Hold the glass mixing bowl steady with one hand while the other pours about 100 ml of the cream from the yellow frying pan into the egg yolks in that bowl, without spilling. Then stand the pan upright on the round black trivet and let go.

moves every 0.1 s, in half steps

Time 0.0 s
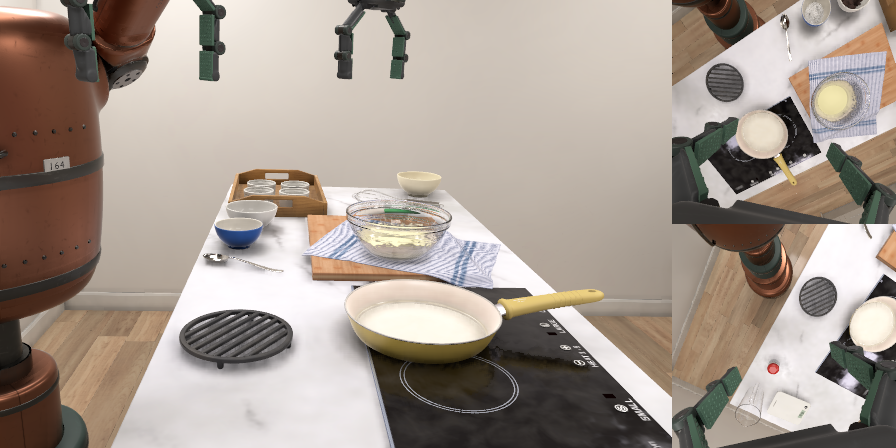C516 R450512419500600500565500576138e373461382 L516512524500600500566500576138e446459470

L500500500500500500460
L506508496500500500460
L517520489500498500460
L536540476499496497460
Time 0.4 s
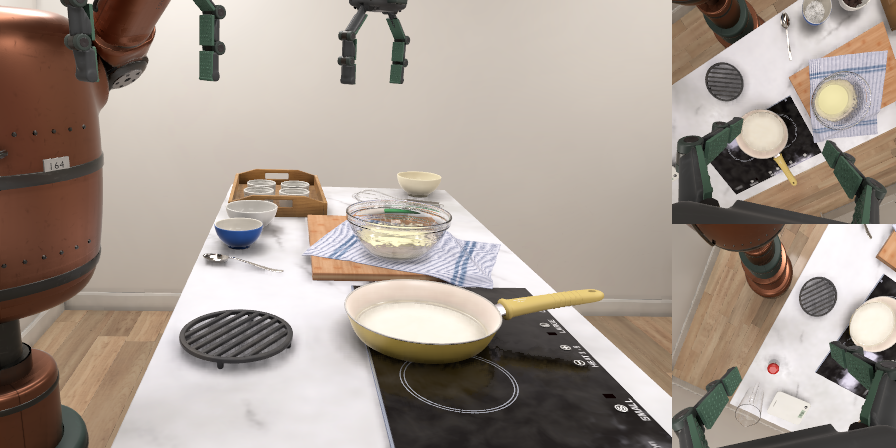C516 R450512419500600500565500576138e373461382 L517514523500600500565500576124e446460470

L555564464498490493460
L571584453498484489460
L582596446495476483460e522566478
L587600444493468478462
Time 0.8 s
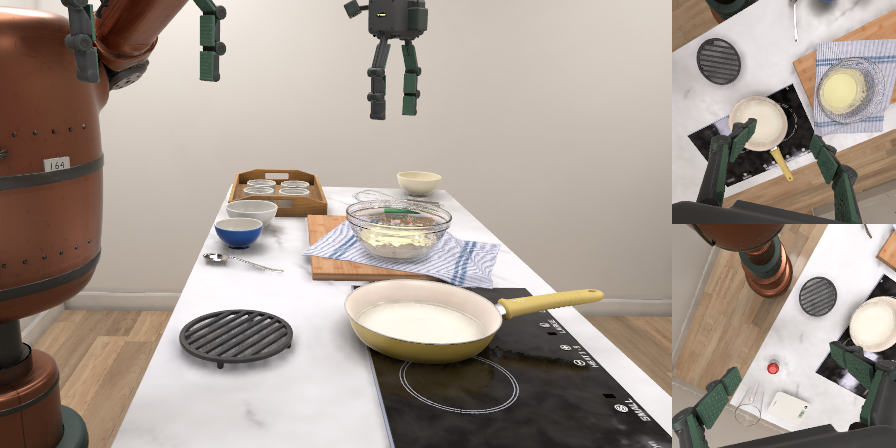C516 R450512419500600500565500576138e373461382 L528526517505600499558498581087e450468467

L587600444492462474500
R497498501 L585596445491458471500
L580592445491458471500
L577588448491458471500
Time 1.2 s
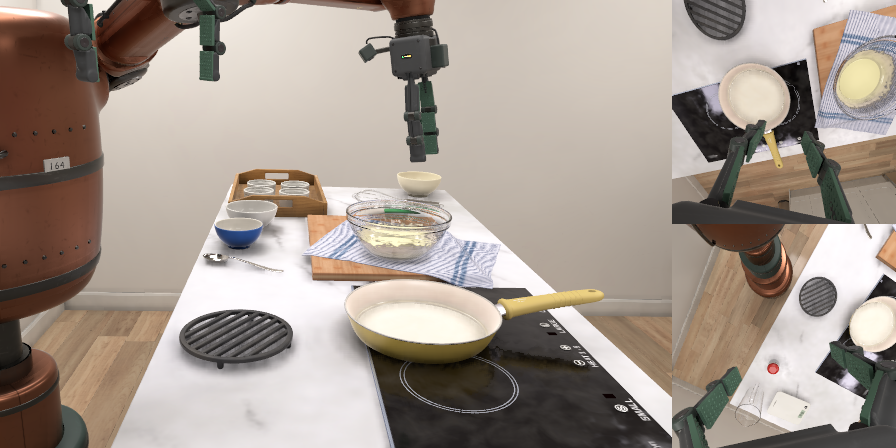C516 R450512419500600500565500576138e373461382 L541541508518598497540495592063e452480463

L577586450492456470500
L576586452492456470500
L578586451492456470500
L579590449492458470500
